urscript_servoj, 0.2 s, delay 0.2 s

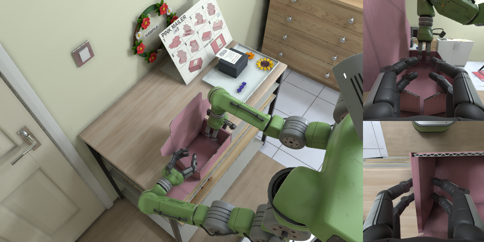R joints -11 -8 62 50 46 -128 -34, 519 -110 37, 3 1 -100, -1 100 1, 32, tips 18 -23 146, 18 25 147, -18 24 147, -18 -23 147. L joints 17 8 37 29 131 -132 32, 518 79 95, 2 -100 -5, -100 -2 0, 24, tips 19 20 147, 18 -20 146, -18 -20 147, -18 20 147. Torso joints 717. Base. Camera 71 532 1265, 41 -40 -82, -77 -63 -8
servoj([-0.1947, -0.1400, 1.0870, 0.8768, 0.8064, -2.2418, -0.5856]) # right
rq_move(190) # right
set_thumb([0.018, -0.023, 0.146]) # right
set_index([0.018, 0.025, 0.147]) # right
set_middle([-0.018, 0.024, 0.147]) # right
set_ring([-0.018, -0.023, 0.147]) # right
servoj([0.2958, 0.1400, 0.6488, 0.5143, 2.2947, -2.3088, 0.5545]) # left
rq_move(207) # left
set_thumb([0.019, 0.020, 0.147]) # left
set_index([0.018, -0.020, 0.146]) # left
set_middle([-0.018, -0.020, 0.147]) # left
set_ring([-0.018, 0.020, 0.147]) # left
set_torso([0.717])
set_base([0.000, 0.000, 0.0000])

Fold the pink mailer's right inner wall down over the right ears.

servoj([-0.1917, -0.1365, 1.0842, 0.8743, 0.8051, -2.2408, -0.5888]) # right
rq_move(198) # right
set_thumb([0.019, -0.020, 0.146]) # right
set_index([0.018, 0.023, 0.147]) # right
set_middle([-0.018, 0.023, 0.147]) # right
set_ring([-0.018, -0.020, 0.147]) # right
servoj([0.2950, 0.1549, 0.6252, 0.4977, 2.3022, -2.3136, 0.5366]) # left
rq_move(206) # left
set_index([0.018, -0.020, 0.147]) # left
set_ring([-0.018, 0.020, 0.146]) # left
